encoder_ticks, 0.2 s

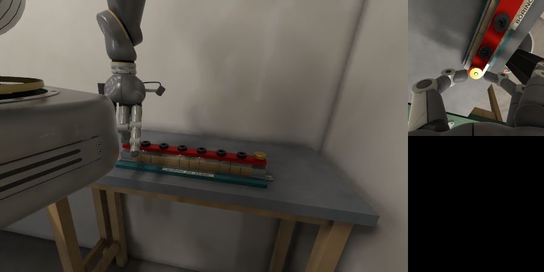R joints 30 33 60 140 -65 41 -154, 368 147 72, 0 0 -100, -78 -63 0, 32, tips 0 -29 158, 30 125 157, 0 26 161, -30 125 157. Torso joints 816. Base. Camera 15 -262 268, 85 41 -33, 45 -89 5
2388,2420,2735,3642,1306,2512,292,32,0,-29,158,30,125,157,0,26,161,-30,125,157,816,0,0,2048

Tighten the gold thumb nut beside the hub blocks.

2385,2418,2732,3642,1309,2510,308,21,0,-22,158,30,124,157,0,20,161,-30,125,157,816,0,0,2048
